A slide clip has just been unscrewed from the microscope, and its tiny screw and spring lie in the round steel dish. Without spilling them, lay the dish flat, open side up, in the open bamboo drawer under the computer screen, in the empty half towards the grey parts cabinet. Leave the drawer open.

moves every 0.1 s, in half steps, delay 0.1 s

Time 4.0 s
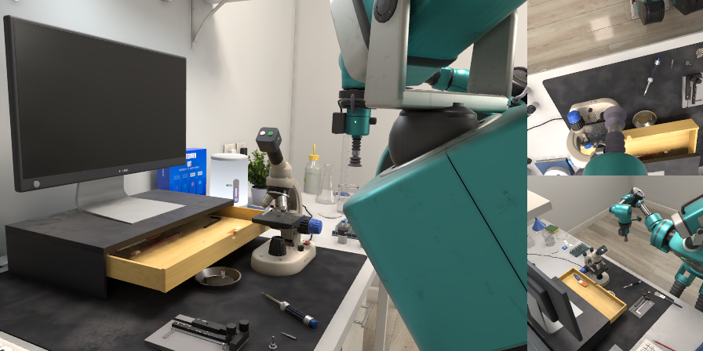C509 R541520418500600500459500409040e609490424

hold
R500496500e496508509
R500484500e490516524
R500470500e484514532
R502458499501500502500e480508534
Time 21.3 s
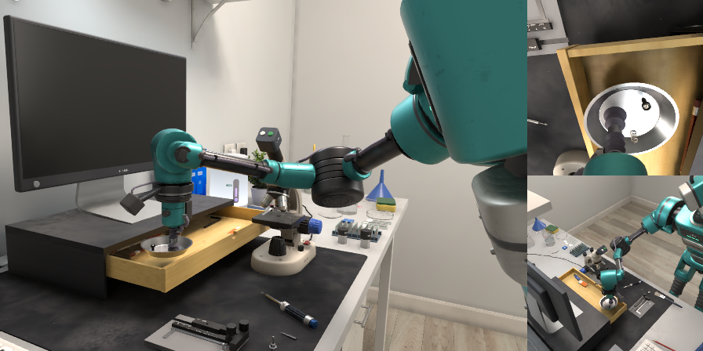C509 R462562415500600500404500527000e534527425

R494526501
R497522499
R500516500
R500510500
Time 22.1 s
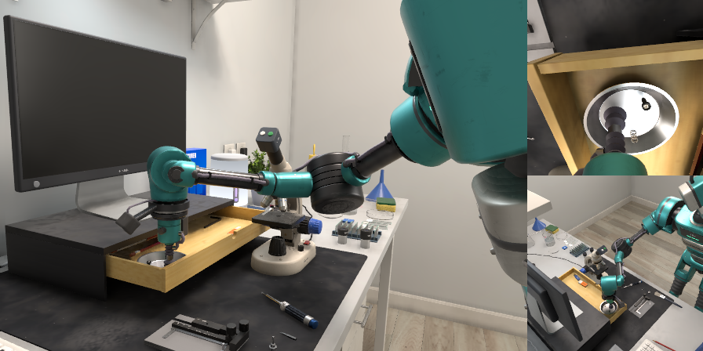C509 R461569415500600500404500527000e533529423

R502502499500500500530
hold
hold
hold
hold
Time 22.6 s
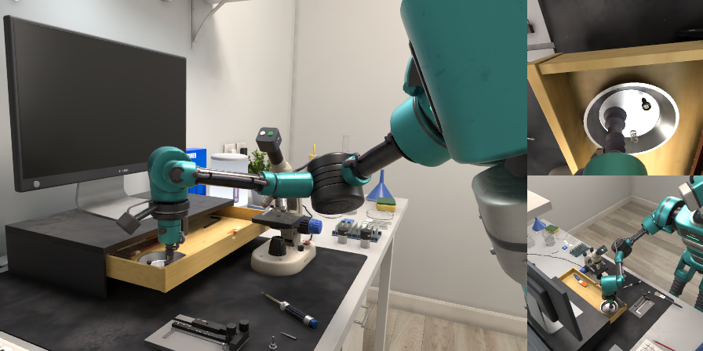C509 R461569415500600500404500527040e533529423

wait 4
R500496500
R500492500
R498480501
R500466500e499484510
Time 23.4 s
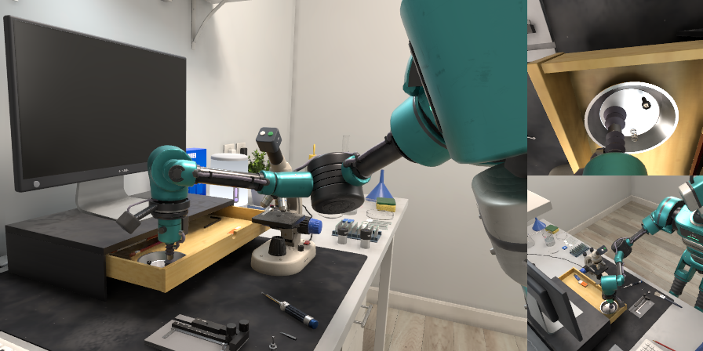C509 R461569415500600500404500527040e533529423

R505452497501500502500e503480517
R514442492502500503500e508480518
R530438483501500506500e522474531
R543438474502500508500e533472534
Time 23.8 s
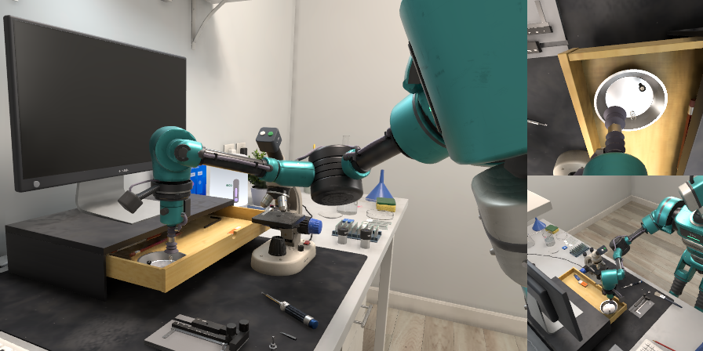C509 R463559415499600501404498527040e534526426

R549450470502500508500e536472535
R547460469502500508500e533474530
R534476479503500505500
R519488489
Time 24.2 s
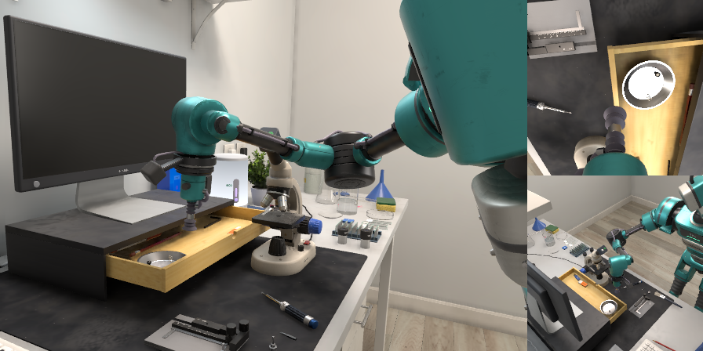C509 R473547408492600503404491527040e542520433

R507498496
hold
hold
R500500500
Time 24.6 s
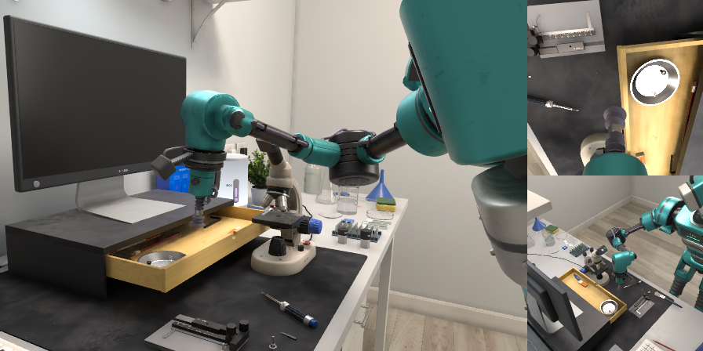C509 R475546407491600504404490527040e543519434

hold
hold
hold
hold
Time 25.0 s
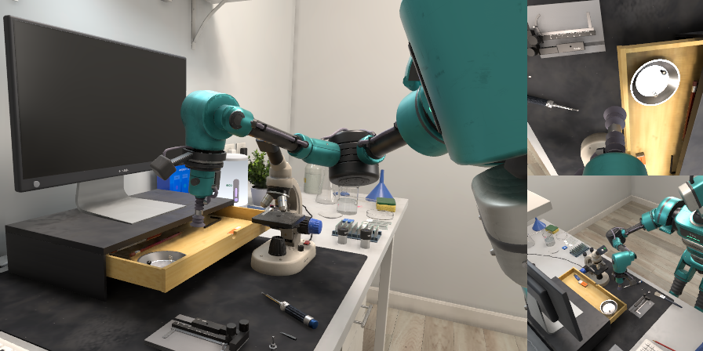C509 R475546407491600504404490527040e543519434

hold
hold
hold
hold
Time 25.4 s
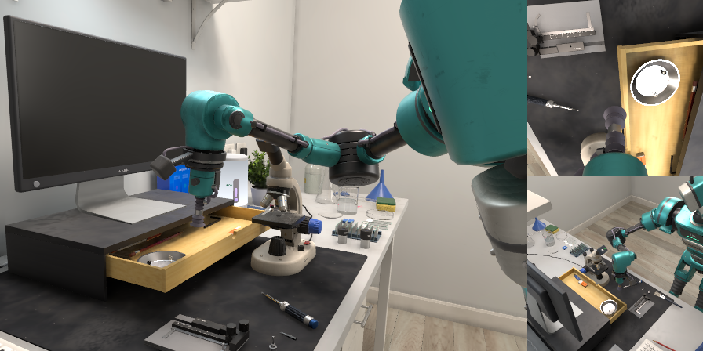C509 R475546407491600504404490527040e543519434

done
